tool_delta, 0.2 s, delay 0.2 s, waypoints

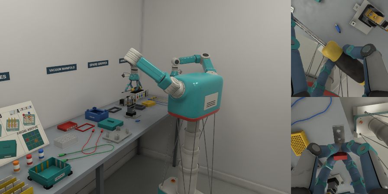R 291 442 2079, -1 100 1, -12 1 -99, 11, tips 0 -11 122, 13 0 122, 0 13 123, -13 0 122. L -76 421 1708, 0 100 0, -72 0 69, 21, tips 0 16 122, 86 0 117, 0 -18 123, -83 0 119. Base. Camera 1549, 1 27 96, 100 -4 0

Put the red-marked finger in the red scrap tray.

R498500500499500500489t500508496i485502491m500483490r515502491 L500501500500499500485t500475484i496500502m500536472r503500502 B490504441
